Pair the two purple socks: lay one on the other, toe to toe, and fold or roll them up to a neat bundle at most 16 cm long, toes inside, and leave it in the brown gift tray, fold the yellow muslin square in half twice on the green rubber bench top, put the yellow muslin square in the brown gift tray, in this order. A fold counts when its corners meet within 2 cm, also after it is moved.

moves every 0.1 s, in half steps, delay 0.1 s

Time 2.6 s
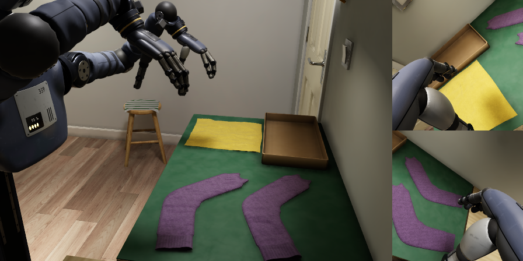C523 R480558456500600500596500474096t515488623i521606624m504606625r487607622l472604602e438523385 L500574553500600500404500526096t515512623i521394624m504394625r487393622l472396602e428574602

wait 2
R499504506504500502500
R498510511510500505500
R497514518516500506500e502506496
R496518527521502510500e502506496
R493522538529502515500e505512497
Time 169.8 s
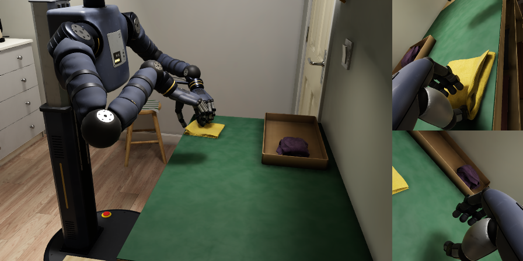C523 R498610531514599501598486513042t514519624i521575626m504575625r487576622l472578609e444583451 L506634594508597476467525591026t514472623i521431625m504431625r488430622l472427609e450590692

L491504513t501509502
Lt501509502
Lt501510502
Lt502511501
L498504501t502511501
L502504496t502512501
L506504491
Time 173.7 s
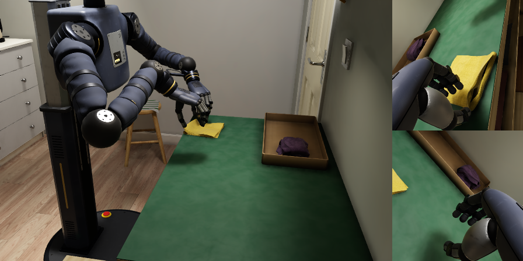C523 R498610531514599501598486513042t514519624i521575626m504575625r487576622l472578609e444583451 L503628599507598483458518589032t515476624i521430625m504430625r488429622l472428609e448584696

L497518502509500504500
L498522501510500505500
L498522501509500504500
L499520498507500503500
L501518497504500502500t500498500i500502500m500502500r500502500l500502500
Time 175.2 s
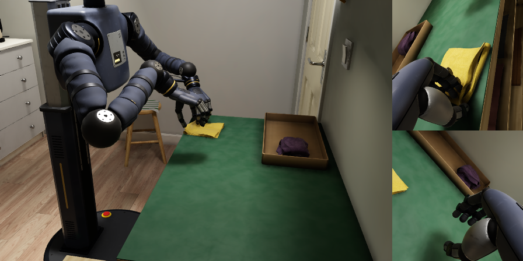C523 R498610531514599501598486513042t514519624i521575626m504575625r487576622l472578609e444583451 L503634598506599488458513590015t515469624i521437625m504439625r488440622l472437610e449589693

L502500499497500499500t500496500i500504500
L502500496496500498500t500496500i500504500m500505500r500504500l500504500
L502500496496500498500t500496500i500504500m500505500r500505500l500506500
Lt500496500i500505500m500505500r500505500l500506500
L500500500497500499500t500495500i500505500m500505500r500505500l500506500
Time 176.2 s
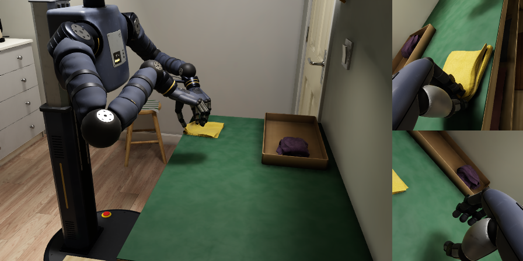C523 R498610531514599501598486513042t514519624i521575626m504575625r487576622l472578609e444583451 L503634597508598484458517589000t515463626i521446627m504451627r488453622l472451610e448588694

Lt502480493i499511496m501506497
Lt502474490i498513495m501507496
hold
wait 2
L498498501497500499500
L498494504494500499500
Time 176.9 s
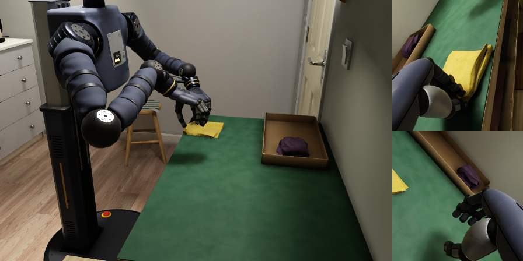C523 R498610531514599501598486513042t514519624i521575626m504575625r487576622l472578609e444583451 L503634597508598484458517589000t515462626i521446627m504452626r488453622l472451610e448588694

L494494506495500496500
L493496507496500498500
L489500509497498499500
L489500512497498499500
L485500517499496498500
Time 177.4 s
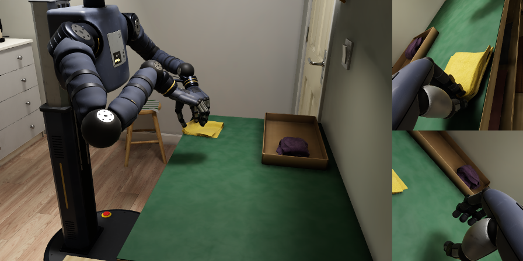C523 R498610531514599501598486513042t514519624i521575626m504575625r487576622l472578609e444583451 L502633599509598481458522588000t515461625i521446627m504452626r488453622l472451610e445585696

L483500518499496498500
L480500520497494499500
L479500523497494499500
L476500525500494500500
L476500525500492500500
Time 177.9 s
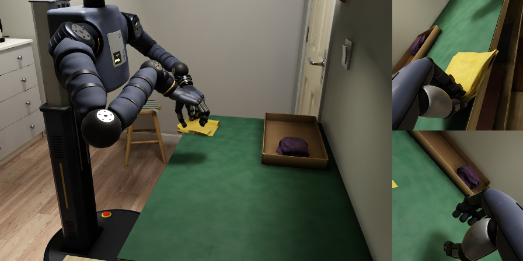C523 R498610531514599502598486513042t514519624i521575626m504575625r487576622l472578609e444583451 L497633604511597479454524586000t515461625i521446627m504452626r488453622l472451610e441577701

L484500515
hold
hold
hold
hold
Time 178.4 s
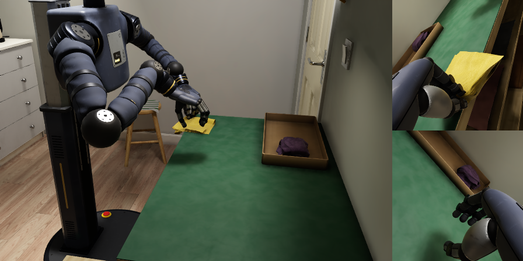C523 R498610531514599501598486513042t514519624i521575626m504575625r487576622l472578609e444583451 L494633607512597479451524584000t515461625i521446627m504452626r488453622l472451610e438571704

hold
hold
L498500494500494500500
L498500489500488500500
L498500485500486500500
L500500486500486500500
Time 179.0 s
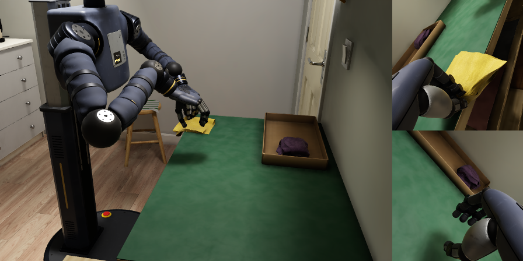C523 R498610531514599501598486513042t514519624i521575626m504575625r487576622l472578609e444583451 L493633606513597480446524581000t515461625i521446627m504452626r488453622l472451610e435575703

L500500486500486500500
L500500488500488500500
L498500494500492500500
hold
L499500498
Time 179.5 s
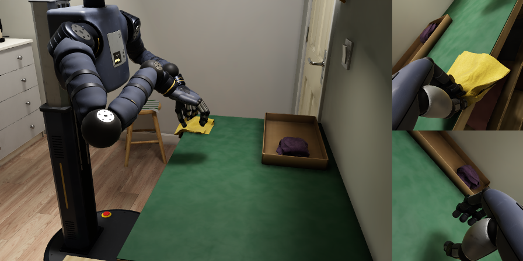C523 R498610531514599501598486513042t514519624i521575626m504575625r487576622l472578609e444583451 L493633603515597481438524575000t515461625i520446627m504452626r488453622l472451610e429586698

hold
R502502506500498500500t501502500i500499500r500498500l501498500
R509506544500486500500t501506500i500497500m500499500
R517512582500472500500t500503500i500496500m500497500r500497500l500496500
R522518598500468500500t500503500m500499500
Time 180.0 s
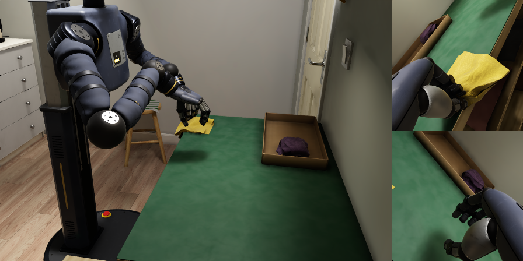C523 R500611537514599503597486520037t515522624i521573626m504575625r487574622l473576609e447584453 L493633603515597482439524575000t515461625i520446627m504452626r488453622l472451610e429586697

R522520598500468500500t500506499i500496499m500498500r500497500l500497500e554520556
R518522588500472500500t500501500i500498500m500499500e548514553
R515522580502474499500t500504499i500497499m500498499r500498500
R514524574503476501500t500499500i499500500m500499500
R512528568501480502500t500504500i500498500m500499500l500499500
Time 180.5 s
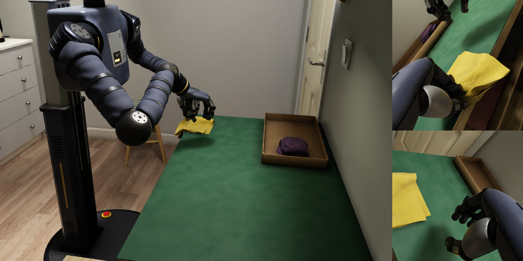C523 R505617561513599506588486545029t515526624i521568625m504572625r487571621l472573609e460590468 L493633603515597482439524575000t515461625i520446627m504452626r488453622l472451610e429586697

R513530561500482500500t500499500i500501500m500501500
R509534556502484499500t500503500i500498500m500499500
R508536550502486499500t500497500i500501500m500498500
R506534543502488499500t500497501
R504520526e508502516
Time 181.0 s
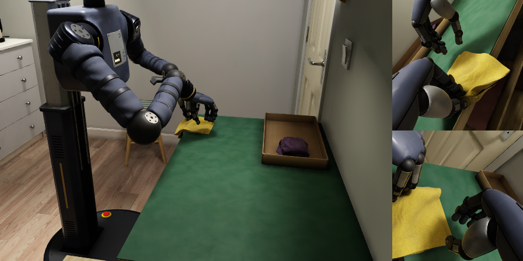C523 R507626577511599508580486558028t515527624i521568625m504570625r487570621l472572609e465594479 L493633603515597481439524575000t515461625i520446627m504452626r488453622l472451610e429586697

R501508509500498500500e505498504
hold
hold
R501516497
R501532497
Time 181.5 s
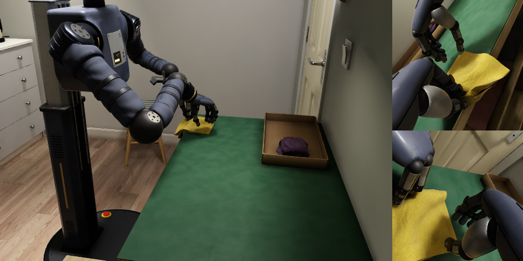C523 R508628579511599509579486560030t515524625i521569625m504570625r487570621l472572609e467595482 L493633603515597481439524575000t515461625i520446627m504452626r488453622l472451610e429586697

R499532498
R499522498
R500510500
hold
hold
